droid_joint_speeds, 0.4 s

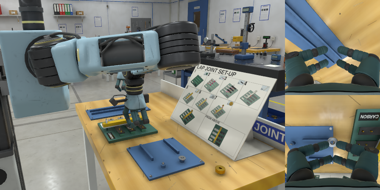R joints 100 39 -111 128 87 -74 4, 338 -99 81, 0 -1 -100, 9 100 -1, 13, tips 19 -14 109, 19 15 109, -19 8 105, -19 -7 105. L joints 97 63 -109 91 -87 78 70, 499 363 87, 0 0 -100, 73 68 0, 19, tips 19 18 109, 19 -17 109, -19 -17 109, -19 17 109. Torso joints 672. Base. Camera 6 -778 425, 45 85 -28, 88 -48 -2

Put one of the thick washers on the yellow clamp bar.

[-0.15, -1.03, 0.22, -0.58, 0.11, -0.06, 0.46, 1.00, 0.000, 0.000, 0.000, 0.000, 0.000, 0.000, 0.000, 0.000, 0.000, 0.000, 0.000, 0.000, 0.00, 0.00, 0.00, 0.00, 0.00, -0.01, 0.00, 0.83, 0.000, 0.000, 0.000, 0.000, 0.000, 0.000, 0.000, 0.000, 0.000, 0.000, 0.000, 0.000, 0.002, 0.000, 0.000, 0.000]
